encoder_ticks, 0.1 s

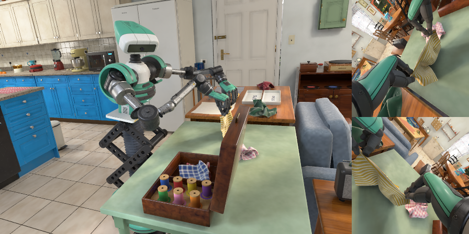R joints 64 27 -54 106 28 -85 47, 573 -41 150, 12 -1 -99, 98 17 12, 0, tips 15 40 126, 25 47 125, 6 48 126, -10 43 56, -22 42 51. L joints 75 53 -64 104 69 -58 5, 572 136 149, 12 0 -99, -73 67 -9, 0, tips 14 -40 125, 21 -50 125, 4 -49 126, -13 -47 121, -27 -49 109. Torso joints 219. Base. Camera 812 -1269 564, -37 87 -32, 93 36 -9
2773,2357,1434,3250,2367,1077,2579,0,15,40,126,25,47,125,6,48,126,-10,43,56,-22,42,51,2897,2647,1322,3237,2833,1389,2108,0,14,-40,125,21,-50,125,4,-49,126,-13,-47,121,-27,-49,109,219,0,0,2048

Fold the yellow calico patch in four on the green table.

2734,2376,1422,3301,2339,1070,2612,0,16,57,121,22,42,123,5,42,123,-10,43,56,-21,41,52,2865,2678,1316,3285,2817,1407,2121,0,16,-53,121,20,-41,122,4,-45,124,-13,-47,121,-27,-49,109,219,0,0,2048
